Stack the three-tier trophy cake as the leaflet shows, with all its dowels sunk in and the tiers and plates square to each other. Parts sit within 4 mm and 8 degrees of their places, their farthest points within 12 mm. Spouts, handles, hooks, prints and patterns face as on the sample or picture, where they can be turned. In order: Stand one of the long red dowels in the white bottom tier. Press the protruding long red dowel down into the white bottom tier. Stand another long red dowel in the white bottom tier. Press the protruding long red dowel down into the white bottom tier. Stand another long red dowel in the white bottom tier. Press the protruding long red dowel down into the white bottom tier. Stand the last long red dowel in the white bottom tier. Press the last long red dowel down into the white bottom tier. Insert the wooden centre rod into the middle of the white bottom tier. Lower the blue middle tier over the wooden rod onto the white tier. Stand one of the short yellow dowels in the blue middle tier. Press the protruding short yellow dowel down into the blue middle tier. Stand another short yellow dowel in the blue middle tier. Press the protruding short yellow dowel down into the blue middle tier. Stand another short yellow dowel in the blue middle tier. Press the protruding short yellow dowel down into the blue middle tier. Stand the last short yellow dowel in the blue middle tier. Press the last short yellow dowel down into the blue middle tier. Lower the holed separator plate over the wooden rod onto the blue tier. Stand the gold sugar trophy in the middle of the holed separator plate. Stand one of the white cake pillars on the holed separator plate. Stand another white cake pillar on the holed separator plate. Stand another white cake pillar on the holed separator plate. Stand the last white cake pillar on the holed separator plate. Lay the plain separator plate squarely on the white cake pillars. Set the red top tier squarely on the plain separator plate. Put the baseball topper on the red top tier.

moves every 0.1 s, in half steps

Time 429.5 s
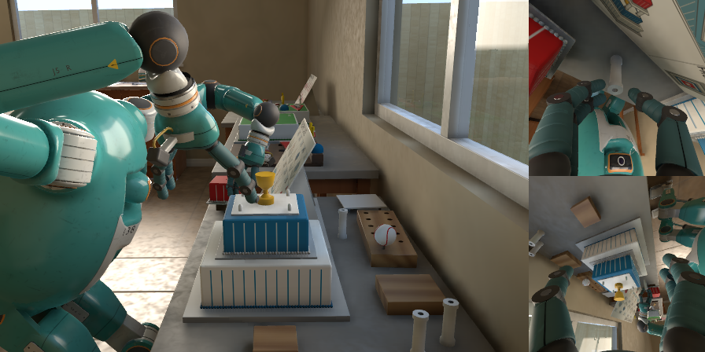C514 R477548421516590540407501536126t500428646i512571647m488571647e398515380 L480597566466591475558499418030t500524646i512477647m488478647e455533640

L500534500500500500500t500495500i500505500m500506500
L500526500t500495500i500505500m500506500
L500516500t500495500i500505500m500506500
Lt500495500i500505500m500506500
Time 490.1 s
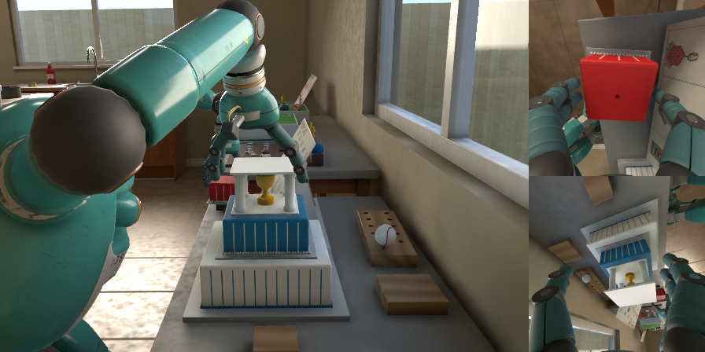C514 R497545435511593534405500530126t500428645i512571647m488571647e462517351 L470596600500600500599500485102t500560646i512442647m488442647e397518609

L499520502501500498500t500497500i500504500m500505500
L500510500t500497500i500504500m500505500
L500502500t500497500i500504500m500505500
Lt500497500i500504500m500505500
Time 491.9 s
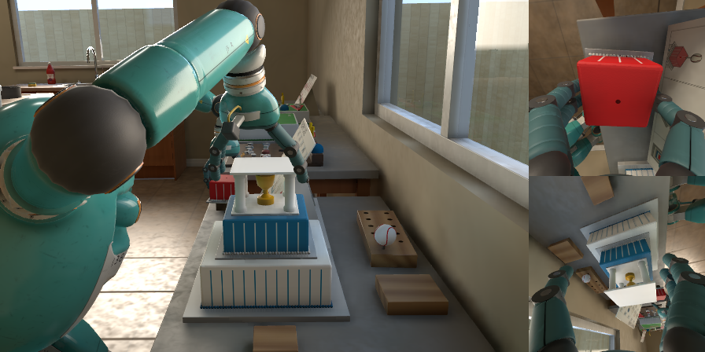C514 R497545435511593534405500530126t500428645i512571647m488571647e462517351 L470596600501600501599499485085t500553646i512451647m488451647e397517609

L502442488
L508428470
L513424448
L517430427500498500500
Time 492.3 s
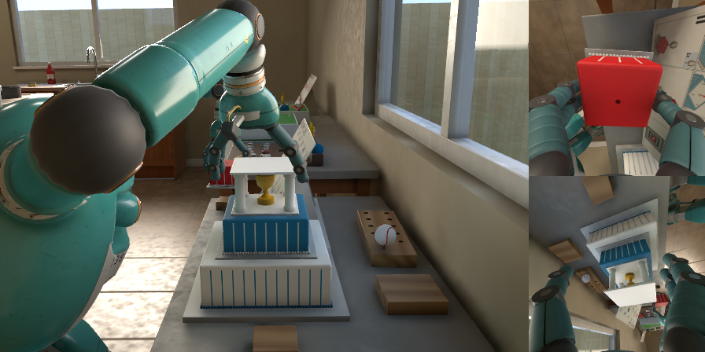C514 R497545435511593534405500530126t500428645i512571647m488571647e462517351 L472582593501600501599499485085t500553646i512451647m488451647e397518609

L519438417
L521440413499496502500
L521442413
L521442413498498499500
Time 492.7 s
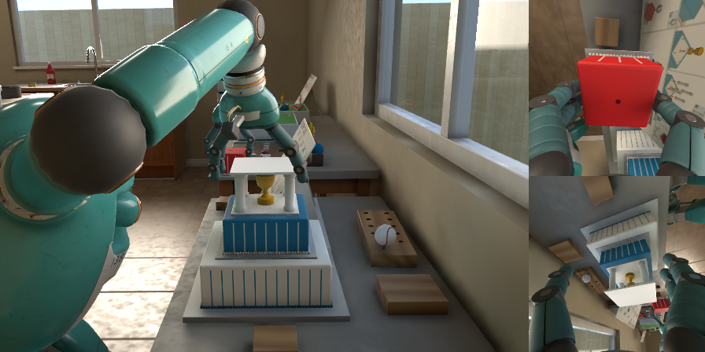C514 R497545435511593534405500530126t500428645i512571647m488571647e462517351 L476569575501600501599500488085t500553646i512451647m488451647e409519610

L521442413498498499500
L521440413
L523440412500498500500e595488477
L523440412500496500500
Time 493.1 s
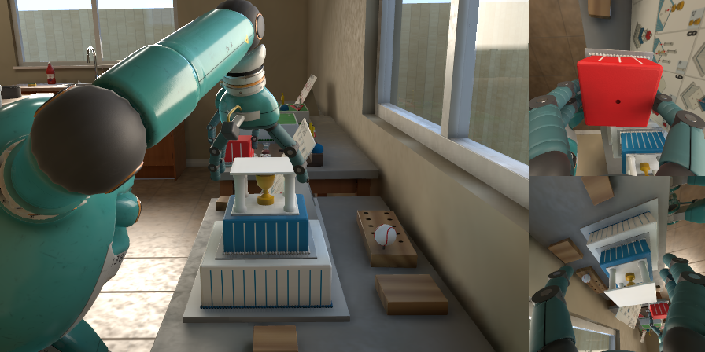C514 R497545435511593534405500530126t500428645i512571647m488571647e462517351 L480557556501600501599499489085t500553646i512451647m488451647e428518607

L521440413
L521442413499498502500
L521442413500498500500
L523448410500496500500e576464437
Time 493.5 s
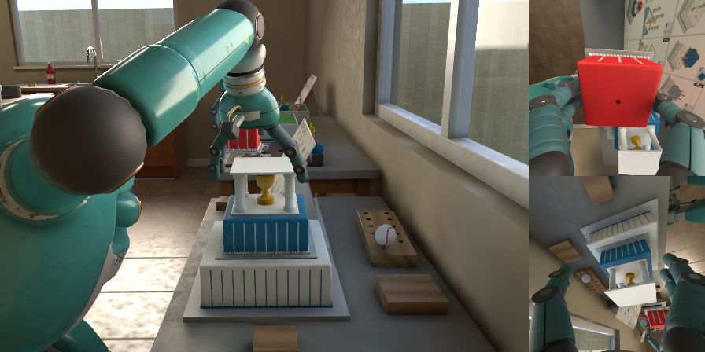C514 R497545435511593534405500530126t500428645i512571647m488571647e462517351 L485544536501600501600499492085t500553646i512451647m488451647e449513597

L522454407e560452433
L522466402498498499500e552454431
L524478399498498499500e557466422
L527488398500496500500e556476419
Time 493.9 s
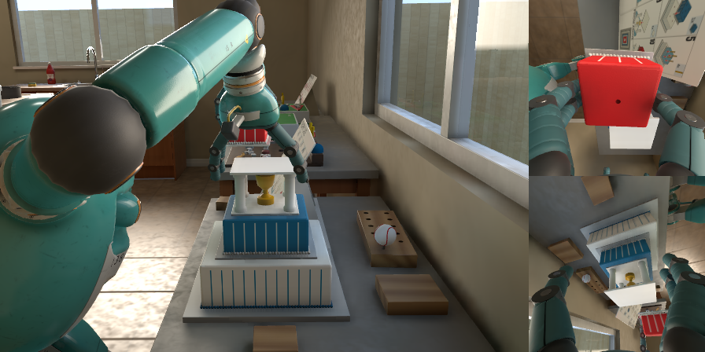C514 R497545435511593534405500530126t500428645i512571647m488571647e462517351 L489537515501600501600499494085t500553646i512451647m488451647e462504580

L527494398
L524496399498498499500
L522496402498498499500
L520496410
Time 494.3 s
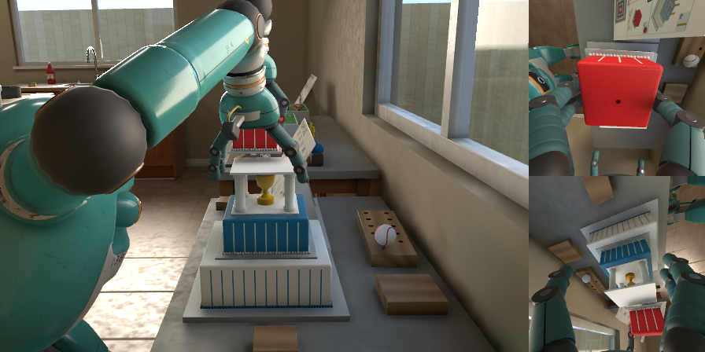C514 R497545435511593534405500530126t500428645i512571647m488571647e462517351 L495537493500600501600500496085t500553646i512451647m488451647e473501561

L517498423498498499500
L516498438
L513496452
L508496465501498498500
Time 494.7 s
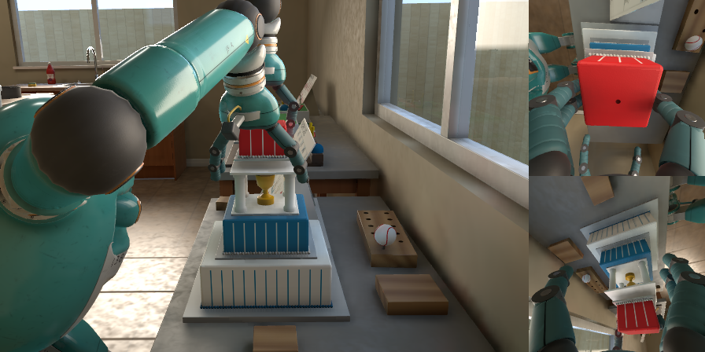C514 R497545435511593534405500530126t500428645i512571647m488571647e462517351 L498537478500600500600500497085t500553646i512451647m488451647e477500547

L503496479
L500496491
hold
L500496500
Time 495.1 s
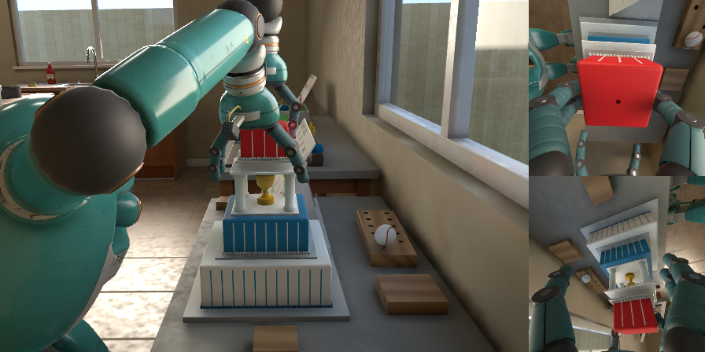C514 R497545435511593534405500530126t500428645i512571647m488571647e462517351 L499537475501600501600499498085t500553646i512451647m488451647e477500544

hold
L500498500
L499502502
L499506502498500499500
L499510502
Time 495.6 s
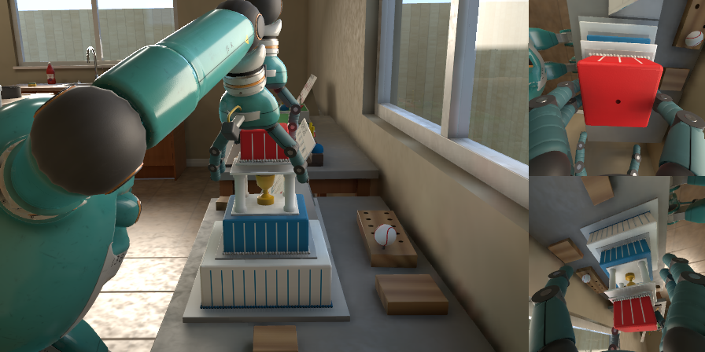C514 R497545435511593534405500530126t500428645i512571647m488571647e462517351 L499539475501600500600499498085t500553646i512451647m488451647e477500545

L500510500
L500510500
L500508500
L500504500
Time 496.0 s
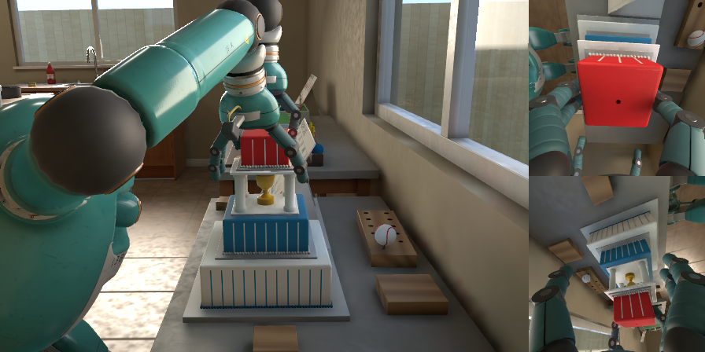C514 R497545435511593534405500530126t500428645i512571647m488571647e462517351 L499541475501600500600499498085t500553646i512451647m488451647e478501546

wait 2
L500502500t500491500i500507500m500507500
L500500500t500500501i500500501m500500501
L500498500t500502500i500498500m500498500
L500496500t500503500i500497500m500497500
L500488500t500503500i500497500m500497500
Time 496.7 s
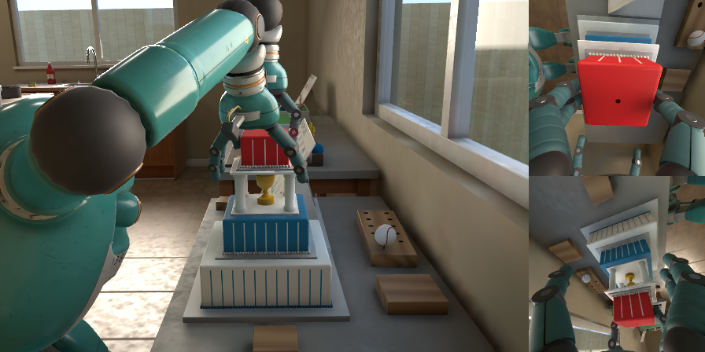C514 R497545435511593534405500530126t500428645i512571647m488571647e462517351 L499541475501600500600499498090t500556646i512448647m488448647e478501546

L500476500t500507500i500493500m500493500
L500464500t500510500i500489500m500489500
L500456500t500507500
L500462500
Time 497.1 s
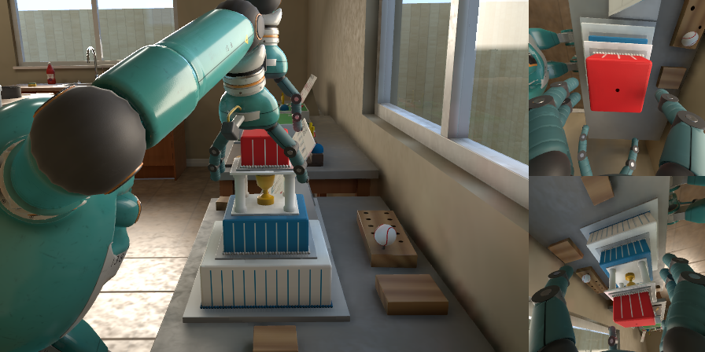C514 R497545435511593534405500530126t500428645i512571647m488571647e462517351 L499533475502600500600498498109t500565646i512438647m488438647e476498544

L500476500
L500490500
L500496500
hold
hold
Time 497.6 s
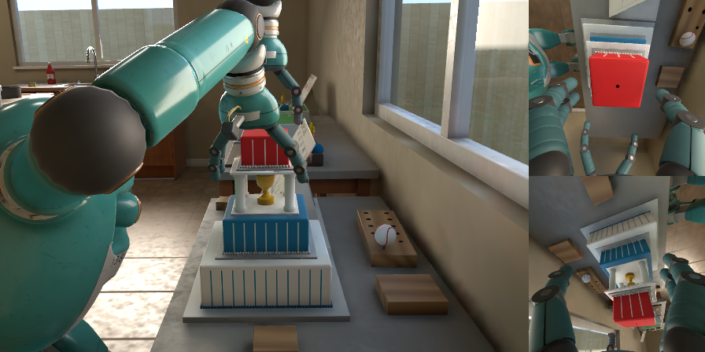C514 R497545435511593534405500530126t500428645i512571647m488571647e462517351 L499530475501600500600499498110t500565646i512437647m488437647e476497543

R516500500500502500500t500505500i500496500m500496500 L498500515497500501500t500504500i500495500m500495500e494496519
R534500500503504499500t500512500i500488500m500488500 L497500535493498501500t500508500i500491500m500491500
R560500503503506499500t500512500i500488500m500488500 L496500564488498500500
R582500504504508497500t500509500i500489500m500489500 L494502586484498500500
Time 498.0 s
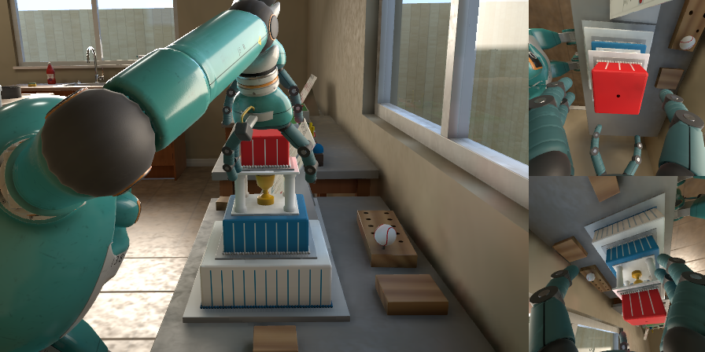C514 R504545435512593535406499533106t500438646i512561647m488561647e465518353 L498530483501600495600499499125t500572646i512429647m488429647e474498553

R595502514505510498500t500506500i500489500m500489500 L493504599479496500500t500501500
R600502526506512497500t500505500i500488500m500488500e549506539 L491506607477496501500
R594504545505512496500t500505500i500489500m500489500e554502548 L492512610477496501500
R583508562505512496500t500507500i500496500m500496500 L493518608479496500500
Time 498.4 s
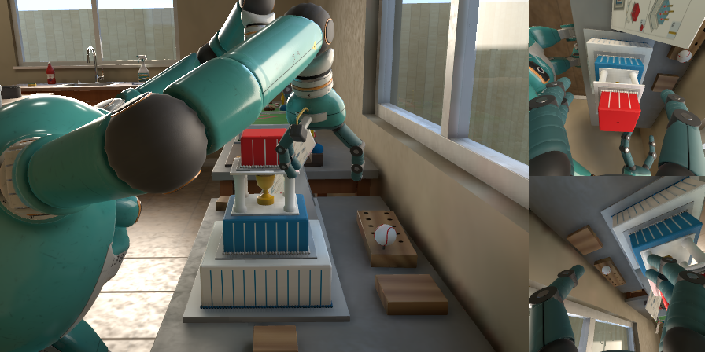C514 R525546441516591538408499540086t500445646i512548647m488548647e476519361 L497532505502598478600499502126t500573646i512428647m488428647e464506579

R570526573505512496500t500508500i500496500m500496500 L491520607479496500500
R560546574506512494500t500506500i500500499m500500499 L491520603479496500500
R551558574506512494500t500504500i500492500m500492500 L493518592481496501500
R545564571506512497500t500500499i500499500m500499500 L494514577484498500500
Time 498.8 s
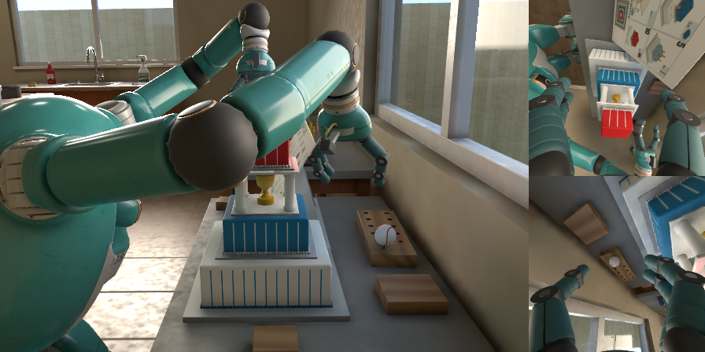C514 R539554457522589540412500548076t500452646i512545646m488545646e487524374 L495536527503593464600499505126t500573646i512428647m488428647e448515598

R544568570506510497500t500501499i500498500m500498500 L495510554489498499500
R544568570506510494500t500514499i500491499m500491499e532528550 L498506533494498499500
R544568570506512494500t500502500i500501500m500501500e528524552 L498502515
R544566570505512496500m500503500
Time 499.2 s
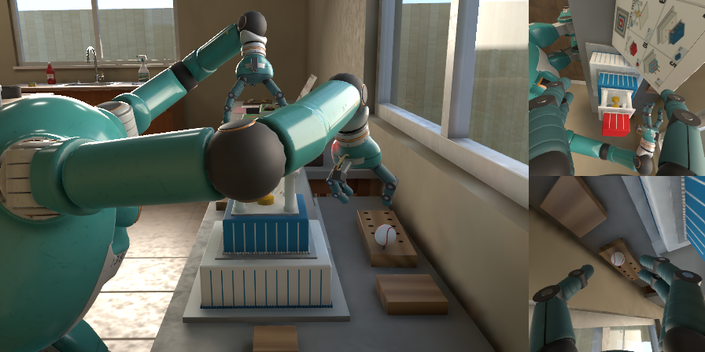C514 R549569473528587541417500555062t500459645i512539646m488539646e495530385 L495537535504591458600499506126t500573646i512428647m488428647e440517603

R544566570505510496500t500495500
R544564570505510496500
R539558562505510496500
R531546551505508496500
